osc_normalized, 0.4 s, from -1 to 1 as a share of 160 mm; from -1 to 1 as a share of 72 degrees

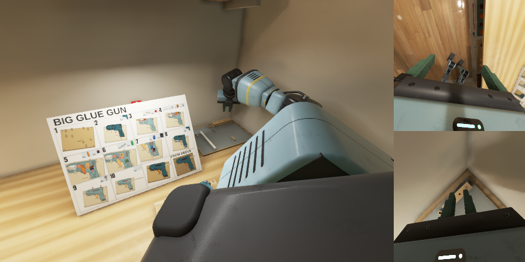R 280 -885 104, 11 -44 -89, -97 -23 0, 20. L 456 252 281, 0 0 -100, 41 -91 0, 110. Base. Head -70 34. Camera 164 -84 490, 28 -78 -55, -94 -34 0

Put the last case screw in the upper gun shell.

[-0.072, -0.087, -0.168, -0.001, 0.004, -0.150, 0.64, 0.000, 0.000, 0.000, 0.000, 0.000, 0.000, -1.00, 0.000, 0.000, 0.000, 0.000, 0.000]
